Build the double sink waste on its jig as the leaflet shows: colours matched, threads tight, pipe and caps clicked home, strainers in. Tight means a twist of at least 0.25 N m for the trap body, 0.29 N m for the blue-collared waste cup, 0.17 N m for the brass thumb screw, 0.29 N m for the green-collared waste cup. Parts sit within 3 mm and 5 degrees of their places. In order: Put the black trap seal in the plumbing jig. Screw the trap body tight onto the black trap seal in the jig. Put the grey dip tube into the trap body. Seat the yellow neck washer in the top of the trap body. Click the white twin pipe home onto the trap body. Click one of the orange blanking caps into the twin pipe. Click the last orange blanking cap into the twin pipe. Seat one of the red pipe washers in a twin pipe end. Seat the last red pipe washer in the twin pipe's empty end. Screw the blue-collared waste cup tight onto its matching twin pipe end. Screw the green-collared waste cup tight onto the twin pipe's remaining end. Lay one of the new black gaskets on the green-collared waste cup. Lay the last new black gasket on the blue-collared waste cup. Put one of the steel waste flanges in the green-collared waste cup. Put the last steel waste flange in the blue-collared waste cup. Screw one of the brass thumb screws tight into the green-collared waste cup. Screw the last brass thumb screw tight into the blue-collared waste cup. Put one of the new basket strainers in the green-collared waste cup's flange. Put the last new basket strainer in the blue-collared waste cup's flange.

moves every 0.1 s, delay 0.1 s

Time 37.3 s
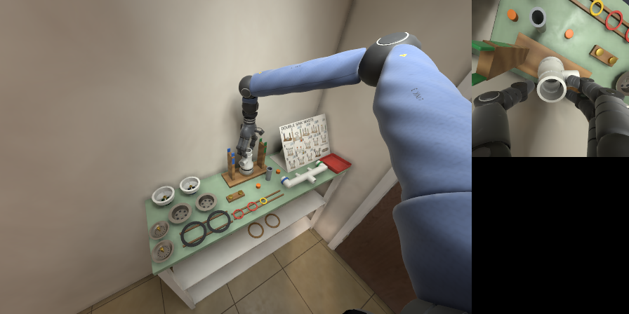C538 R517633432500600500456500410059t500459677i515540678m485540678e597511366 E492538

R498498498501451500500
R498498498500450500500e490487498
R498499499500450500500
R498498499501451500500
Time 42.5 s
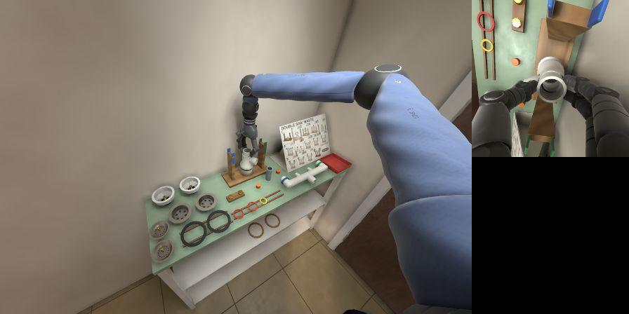C538 R517633431500600501454500589043t500467676i515532678m485533678e603528369 E492538

R498498498500531500500
R499498498500513500500
hold
hold
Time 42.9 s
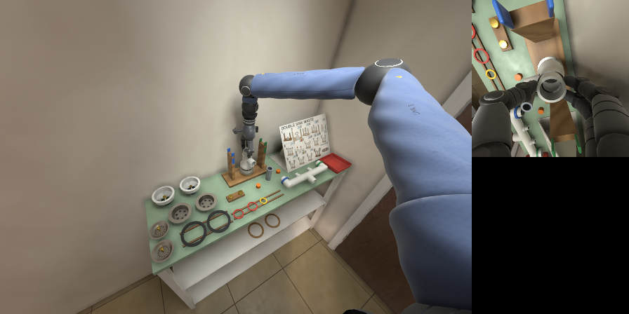C538 R517633431500600501481500598043t500467676i515532678m485533678e602526368 E492538

Rt500507498i500493498m500494498e498497500
Rt500502500i500498500m500498500e496493500
R499498498500499500500t500499500i500501500m500501500
R499498499500496500500t500497500i500502500m500502500
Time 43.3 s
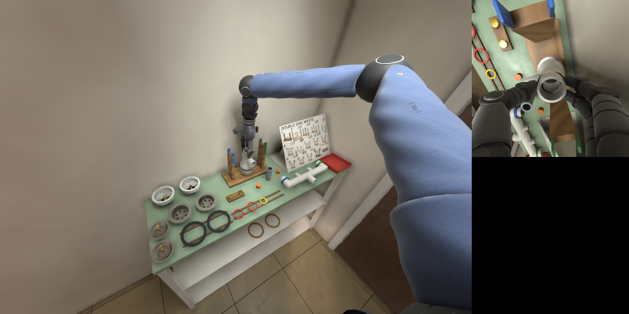C538 R517633431500600501480499598045t500466677i515534679m485534679e602524368 E492538

R500499499500483500500t500496500i500503500m500503500
R500499499500468500500t500495500i500505500m500505500e498494499
R500498499500458500500t500495500i500505500m500505500
R499497499500453500500t500496500
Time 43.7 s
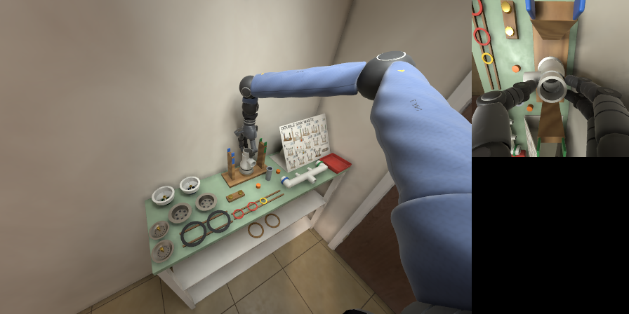C538 R517633431500600500442500581055t500461677i515538679m485538679e601521368 E492538

R500498499500451500500e496490499
R500498500501450500500
R500499500501450500500e494488499
R499499500500451500500
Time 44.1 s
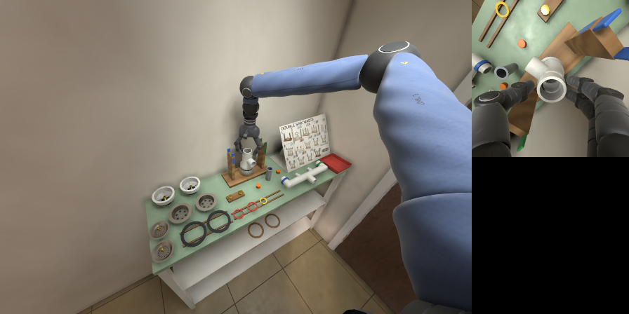C538 R517634431499600500402499520058t500459677i515540679m485540678e600515367 E492538

R499498500500451500500
R499498499501451499500e491488499
R499498500501451500500
R499498500500451500500e489486498
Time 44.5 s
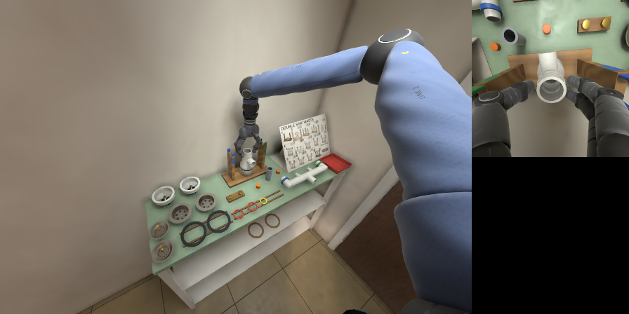C538 R517633432499600500414499448058t500459677i515540679m485540678e597509366 E492538

R499499499500451500500
R498497499501451500500
R498498500501450500500e488486498
R498498499501450499500
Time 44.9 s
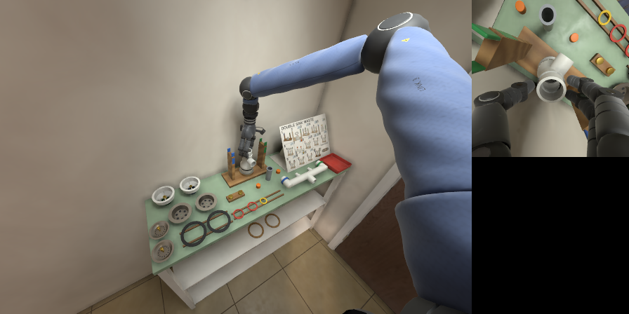C538 R517633432499600499472499404058t500459677i515540679m485540678e592502364 E492538

R498498498501449499500
R498498498500448500500e485486498
R498499498500448500500
R498498499501449500500
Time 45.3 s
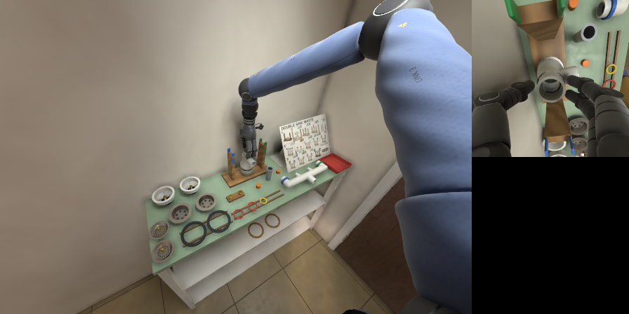C538 R516633432500600499548499412058t500459677i515540679m485540678e586494362 E492538

R499498498500449500500e482485496
R499498498500448500500
R498498498501448500500
R499498498501450500500
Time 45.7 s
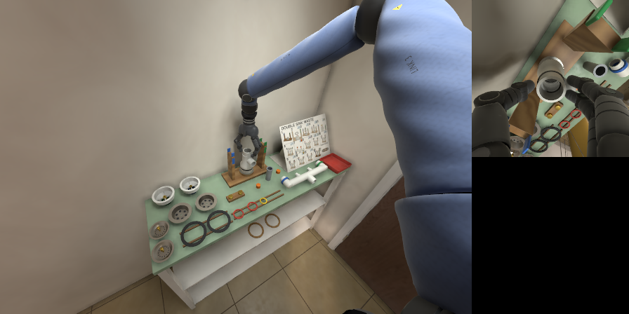C538 R516633432500600499596500471058t500459677i515540679m485540678e579486360 E492538

R499498498500452500500e489494499
R499498498500452500500e496501501
R500499498500453500500e500504502
R500499498500458500500e500504502
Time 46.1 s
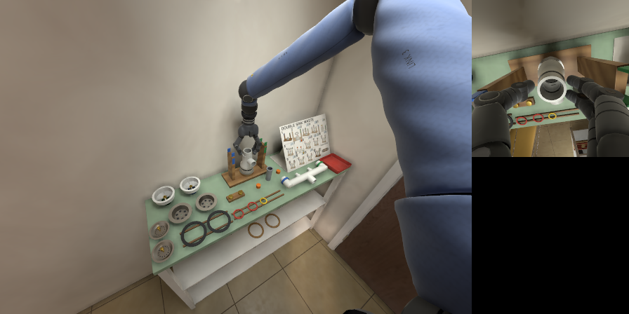C538 R516633432500600500591500542058t500459677i515540679m485540678e576484359 E492538

R499498498500475500500
hold
hold
hold
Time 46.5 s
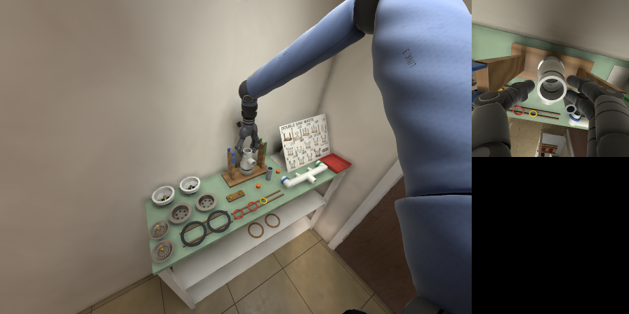C538 R516633431500600499579500561058t500459677i515540679m485540678e576483359 E492538

Rt500505500i500494500m500494500e504508504
R499499499501501500500e507511505
Rt500505500i500494500e507512506
Rt500505500i500494500m500494500e506511506
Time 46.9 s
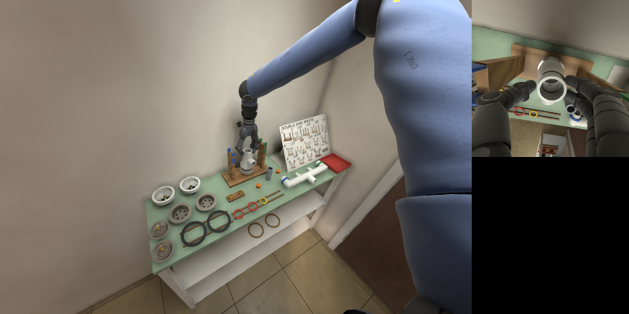C538 R516633431500600500580500560049t500463677i515535679m485535679e579486359 E492538

Rt500505500i500494500m500499500e505511505
R498498499500504500500t500505500i500499499e506512505
R498498499500517500500t500502500i500497499m500496499e507514506
R499499499500532500500t500506498i500493498m500492498
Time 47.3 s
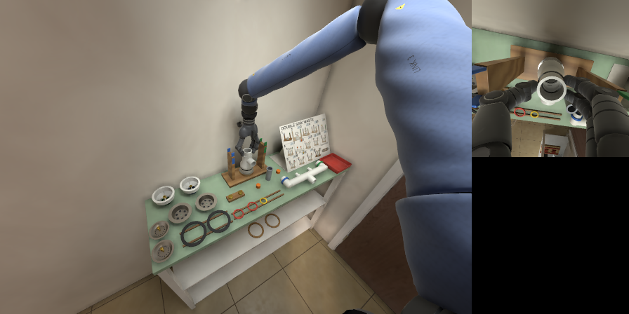C538 R516633432500600500586500551045t500466677i515534679m485535679e582490361 E492538

R499499500500543500500t500510497i500489497m500488497
R499498500500549500500t500511496i500489497
R499498499500551500500t500512497i500489498m500488498
R499498500500552500500m500489498
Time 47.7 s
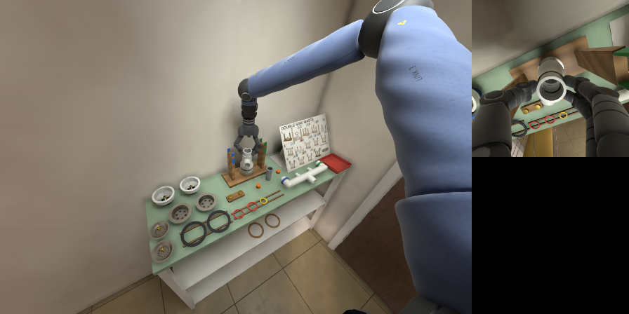C538 R516634432500600500599500484043t500467676i515532678m485533678e588497363 E492538

R499498500500552500500e507520507
R499498499500551500500
R499498499500551500500
R500499499500550500500e507519505
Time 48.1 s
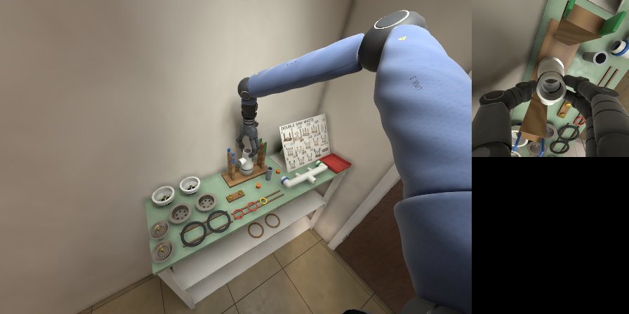C538 R516634432500600500559499419043t500467677i515532679m485533678e593505365 E492538

R500498499500549500500
R500498499500549500500
R500499499500550500500e507518504
R500499499500550500500
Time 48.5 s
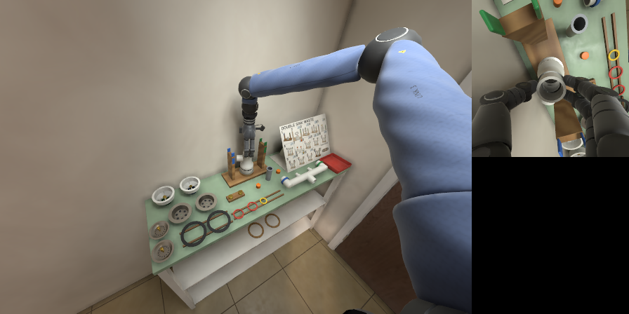C538 R517633432500600499488499401043t500467677i515532679m485533679e597512366 E492538

R500498498500549500500
R500498498500549501500e507517503
R500499498500549501500
R500498498500549500500
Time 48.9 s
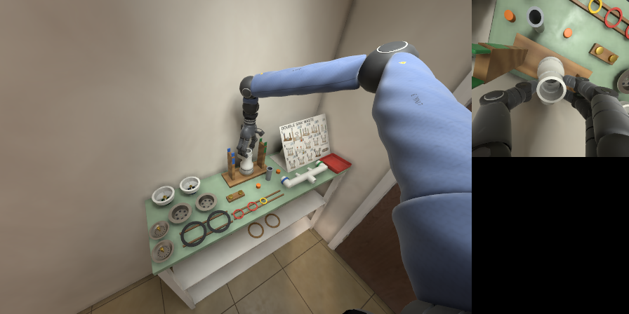C538 R517634432499600500424499435043t500467677i515532679m485533679e601518367 E492538

R499498498499549500500e502514503
R499499498499549500500
R499498497500548500500
R499498497500548500500e503513502
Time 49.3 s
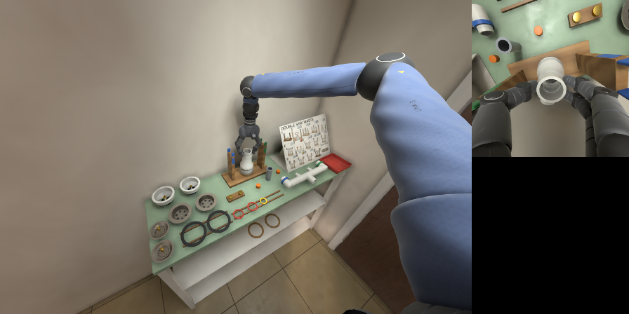C538 R517634432499600500400499502043t500467677i515532679m485533679e603524368 E492538

R499499498500547500500
R499498497500547500500
R498498497500547500500e501512502
R498499498500547500500
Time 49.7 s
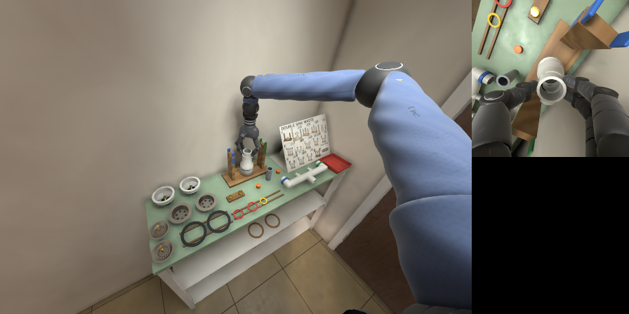C538 R517634431500600501426499567043t500467677i515532679m485533679e603529369 E492538

R498498498500546500500e496494500
R498498498500544501500e495487499
R498498498500531500500
R499498498500513500500
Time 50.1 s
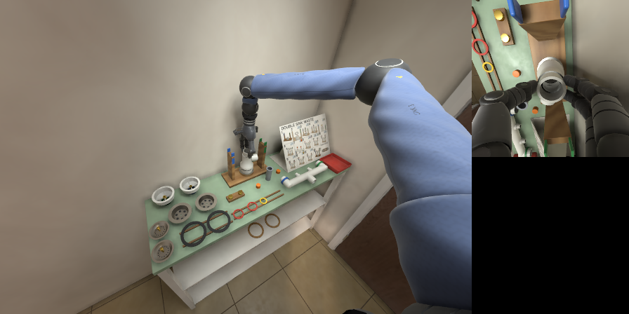C538 R517634431500600501477499597043t500467677i515532679m485533679e602526369 E492538

hold
hold
Rt500508498i500493498m500493498e498496500
Rt500502500i500498500m500498500
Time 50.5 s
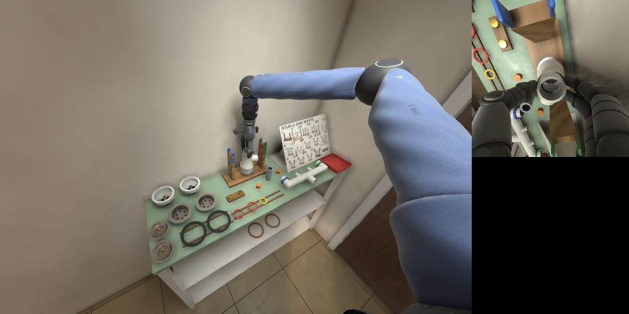C538 R517634431500600501480499598043t500467677i515532679m485533679e602525368 E492538

R499498498500499500500t500499500i500501500m500501500e497496500
R499498498500496500500t500497500i500502500m500502500e497496500
R499499499500483500500t500496500i500503500m500503500
R499499499500468500500t500495500i500505500m500505500
